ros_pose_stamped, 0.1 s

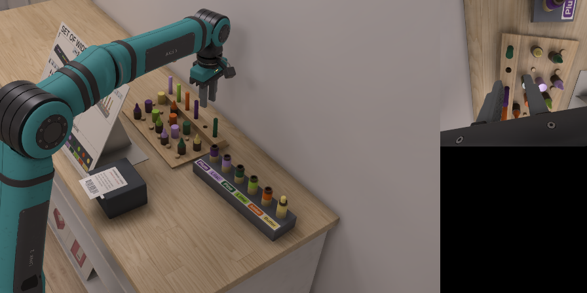R 761 214 152, 0 -1 -100, -96 -28 1, 30. Base. Camera 61 -710 971, 48 59 -65, 80 -60 5
pose: {position: {x: 0.7613, y: 0.2136, z: 0.1517}, orientation: {x: 0.801, y: -0.598, z: 0.001, w: 0.004}}
gripper: {position: 0.0299}
base: {forward: 0.0000, left: 0.0000, turn_left: 0.000}

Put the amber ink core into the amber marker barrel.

pose: {position: {x: 0.7698, y: 0.2851, z: 0.1460}, orientation: {x: 0.812, y: -0.584, z: -0.002, w: 0.003}}
base: {forward: -0.0002, left: 0.0000, turn_left: 0.000}
